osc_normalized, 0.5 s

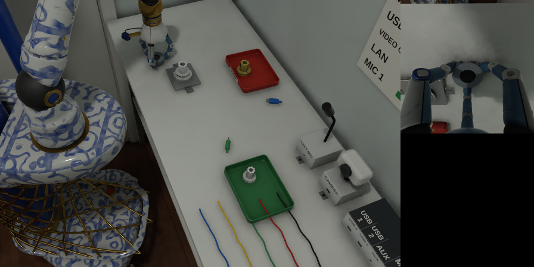R 281 351 20, 0 0 -100, 9 100 0, 51, tips 0 -33 146, 30 18 146, -28 17 146. Base. Camera 471 -611 888, -2 60 -80, 100 6 2

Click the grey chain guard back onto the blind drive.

[0.174, -0.118, 0.435, 0.000, 0.000, 0.000, 0.49, 0.000, 0.000, 0.000, 0.000, 0.000, 0.000, 0.000, 0.000, 0.000, 0.000, 0.000, 0.000]
